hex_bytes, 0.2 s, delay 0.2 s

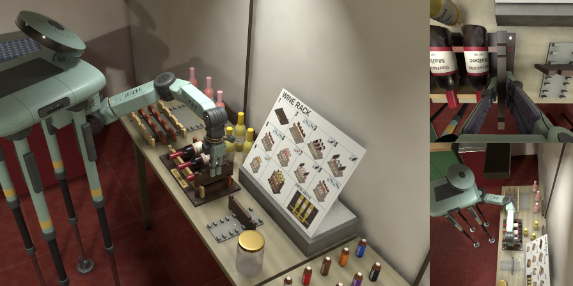R 11 1117 1304, 0 100 0, 49 0 -87, 12. Base. Camera 1238, 1 60 80, 100 -1 0

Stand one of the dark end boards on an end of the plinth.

80080185E800800800FF6800800800
